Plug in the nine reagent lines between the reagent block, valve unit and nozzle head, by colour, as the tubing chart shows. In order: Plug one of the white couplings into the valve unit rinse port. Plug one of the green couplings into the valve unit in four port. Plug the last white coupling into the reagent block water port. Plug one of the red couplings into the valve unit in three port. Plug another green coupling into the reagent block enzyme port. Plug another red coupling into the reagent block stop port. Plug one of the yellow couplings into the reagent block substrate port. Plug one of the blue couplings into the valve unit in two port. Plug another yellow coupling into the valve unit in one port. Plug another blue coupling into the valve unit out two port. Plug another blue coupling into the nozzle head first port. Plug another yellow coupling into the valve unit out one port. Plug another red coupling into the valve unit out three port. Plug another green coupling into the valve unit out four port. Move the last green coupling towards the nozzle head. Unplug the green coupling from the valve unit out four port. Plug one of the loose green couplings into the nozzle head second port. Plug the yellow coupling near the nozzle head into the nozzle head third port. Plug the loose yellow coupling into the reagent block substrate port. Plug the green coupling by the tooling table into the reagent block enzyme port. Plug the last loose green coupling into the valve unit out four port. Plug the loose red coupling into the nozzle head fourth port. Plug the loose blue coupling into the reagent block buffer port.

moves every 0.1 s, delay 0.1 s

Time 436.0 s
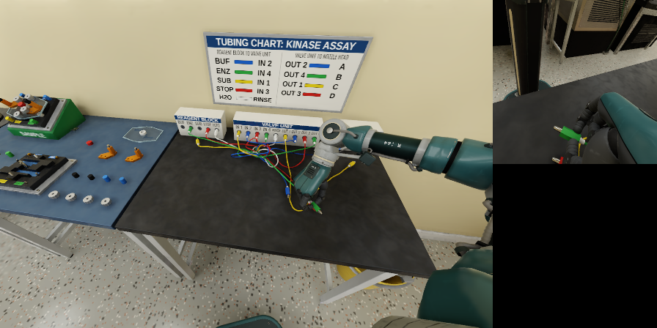C546 R552621322521595477414506449002t519534607i518557607m506545562r490543555l478542550e611552290 E488546

R503500493
R502499493
R502499493t502513493i502489494r500500501
R503500493t502516491i503487492
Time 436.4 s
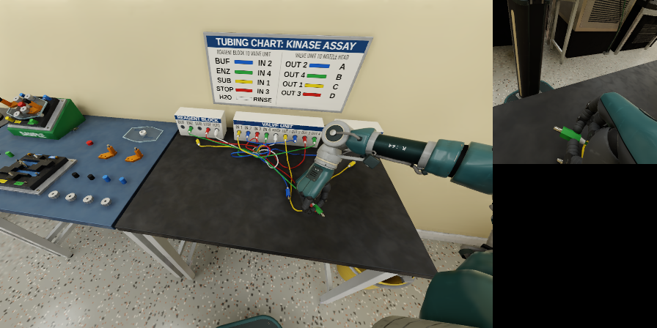C546 R553621320521595477414506449002t518534607i518557607m506545562r490543555l478542550e612553288 E488546

R503500493t502518490i503485491
R503500493t503520488i504483489
R503499493t504521487i504481488
R503499492
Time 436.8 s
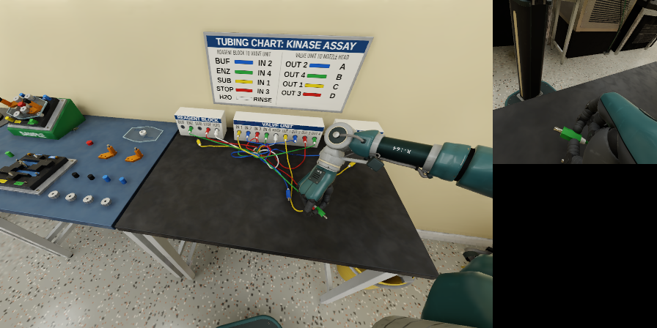C546 R554621318521595477414506449001t517535606i519557607m506545562r490543556l478542550e613553286 E488546

R499500500
hold
hold
hold
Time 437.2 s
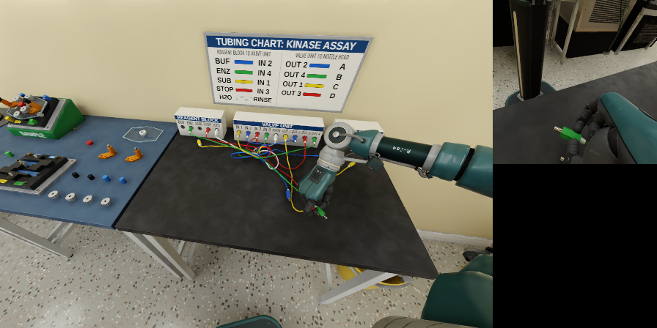C546 R554621319521595476414506449001t518535606i519557607m506545562r490543556l478542550e613553286 E488546

hold
hold
hold
hold
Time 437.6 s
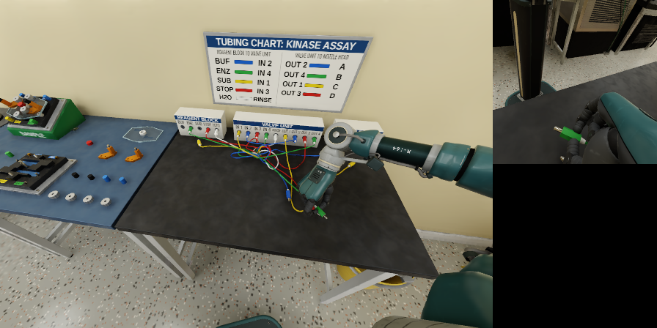C546 R554621319521595476414506449001t518535606i519557607m506545562r490543556l478542550e613553286 E488546

hold
hold
hold
hold
